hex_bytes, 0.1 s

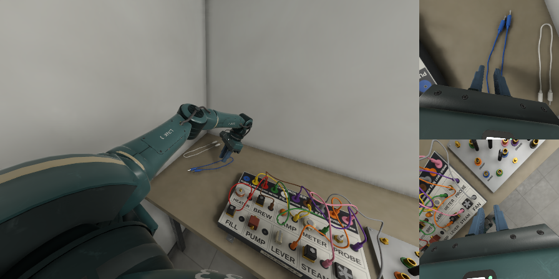R 381 353 9, 23 97 12, 44 1 -90, 22. L 68 475 530, -40 90 -14, -33 0 95, 22. Base. Head 40 34. Camera 540, 0 56 83, 100 0 0

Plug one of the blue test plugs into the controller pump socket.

800800800800800800CD882B80180B7D683482B9B6800800800800800
